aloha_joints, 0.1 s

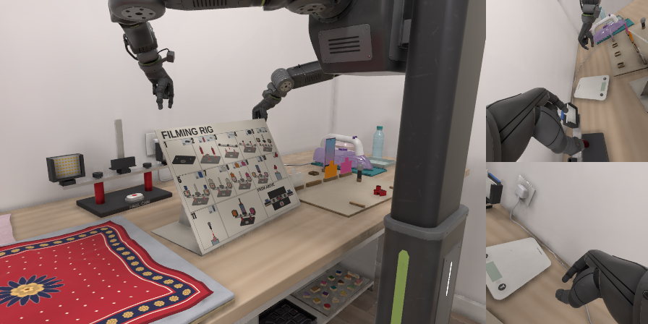R joints 70 45 -93 102 35 -61 74, 563 -168 212, 1 0 -100, 100 -1 1, 6, tips 13 26 104, 13 53 106, 5 37 62, -8 33 56, -18 33 50. L joints 84 59 -93 91 104 -48 -30, 561 239 310, 0 0 -100, -57 82 0, 33, tips 12 -8 105, 13 -71 105, 5 -37 62, -8 -34 55, -18 -33 50. Torso joints 871. Base. Camera -317 736 356, 71 -66 -22, -68 -73 1
[1.460, 1.024, -1.616, 1.591, 1.815, -0.842, -0.525, 0.41, 0.012, -0.008, 0.105, 0.013, -0.071, 0.105, 0.005, -0.037, 0.062, -0.008, -0.034, 0.055, -0.018, -0.033, 0.050, 1.218, 0.785, -1.623, 1.772, 0.611, -1.058, 1.285, 0.08, 0.013, 0.026, 0.104, 0.013, 0.053, 0.106, 0.005, 0.037, 0.062, -0.008, 0.033, 0.056, -0.018, 0.033, 0.050, 0.871, 0.000, 0.000, 0.000]

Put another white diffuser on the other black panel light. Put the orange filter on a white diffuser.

[1.456, 1.018, -1.614, 1.576, 1.822, -0.844, -0.536, 0.42, 0.013, -0.007, 0.105, 0.013, -0.070, 0.105, 0.005, -0.036, 0.061, -0.008, -0.034, 0.055, -0.018, -0.033, 0.050, 1.218, 0.776, -1.623, 1.760, 0.615, -1.056, 1.281, 0.08, 0.013, 0.025, 0.105, 0.013, 0.054, 0.106, 0.005, 0.037, 0.063, -0.008, 0.034, 0.055, -0.018, 0.034, 0.049, 0.871, -0.041, -0.036, -0.003]
